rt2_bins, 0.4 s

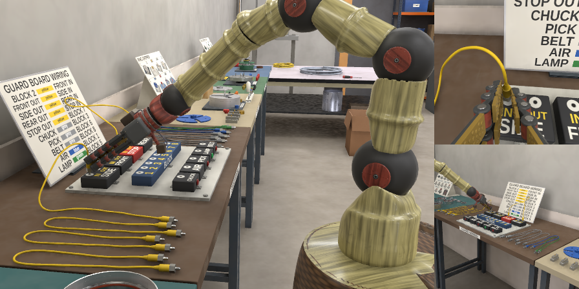R 617 -441 941, 78 -19 -60, -24 -97 0, 12. Base. Camera 573 812 1322, -22 -94 -27, -97 22 1

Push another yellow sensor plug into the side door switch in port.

0 128 128 123 128 128 128 255 128 128 128
